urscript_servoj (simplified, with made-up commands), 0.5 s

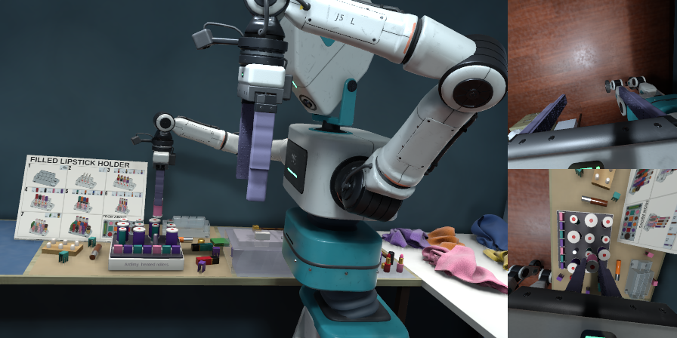R joints 66 68 -52 83 78 -104 10, 467 -486 969, 1 -1 -100, 1 -100 1, 28. L joints 13 136 9 100 140 -102 14, 306 398 1241, 0 0 -100, 0 -100 0, 128. Torso joints 375. Base. Camera 410 1096 1390, -15 -97 -18, -99 14 9
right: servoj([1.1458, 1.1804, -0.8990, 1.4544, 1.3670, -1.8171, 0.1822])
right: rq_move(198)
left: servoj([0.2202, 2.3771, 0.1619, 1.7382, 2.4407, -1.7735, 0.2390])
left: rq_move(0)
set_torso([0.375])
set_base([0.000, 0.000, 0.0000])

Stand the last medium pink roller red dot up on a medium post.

right: servoj([1.1208, 1.1422, -0.9469, 1.5916, 1.3875, -1.7730, 0.2803])
right: rq_move(254)
left: servoj([0.2214, 2.3762, 0.1614, 1.7391, 2.4405, -1.7729, 0.2393])
set_base([0.000, 0.000, 0.0001])
